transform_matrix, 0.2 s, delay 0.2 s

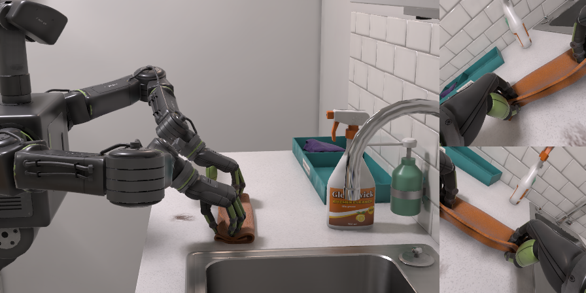R 465 -86 930, 17 9 -98, 98 -9 16, 15, tips 16 29 125, 21 59 126, 4 60 125, -12 60 122, -28 59 109. L 485 94 930, 16 -10 -98, -98 7 -16, 11, tips 15 -32 125, 21 -57 126, 4 -59 125, -12 -58 122, -27 -59 110. Base. Camera 385 -1323 1438, 6 97 -25, 100 -6 -2
right matrix: 0.072 0.982 0.173 0.465 0.992 -0.089 0.092 -0.086 0.106 0.165 -0.981 0.930; gripper: 0.015; thumb: 0.016 0.029 0.125; index: 0.021 0.059 0.126; middle: 0.004 0.060 0.125; ring: -0.012 0.060 0.122; little: -0.028 0.059 0.109
left matrix: -0.086 -0.984 0.156 0.485 -0.992 0.071 -0.100 0.094 0.087 -0.164 -0.983 0.930; gripper: 0.011; thumb: 0.015 -0.032 0.125; index: 0.021 -0.057 0.126; middle: 0.004 -0.059 0.125; ring: -0.012 -0.058 0.122; little: -0.027 -0.059 0.110
base: 0.000 0.000 0.000

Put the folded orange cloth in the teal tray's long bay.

right matrix: 0.072 0.984 0.165 0.471 0.992 -0.088 0.094 -0.086 0.107 0.157 -0.982 0.927; gripper: 0.000; thumb: 0.015 0.032 0.124; index: 0.021 0.049 0.125; middle: 0.004 0.053 0.125; ring: -0.012 0.052 0.122; little: -0.028 0.049 0.110
left matrix: -0.085 -0.985 0.148 0.490 -0.992 0.070 -0.102 0.094 0.090 -0.155 -0.984 0.927; gripper: 0.000; thumb: 0.015 -0.034 0.124; index: 0.021 -0.047 0.124; middle: 0.004 -0.051 0.125; ring: -0.013 -0.049 0.122; little: -0.028 -0.049 0.109
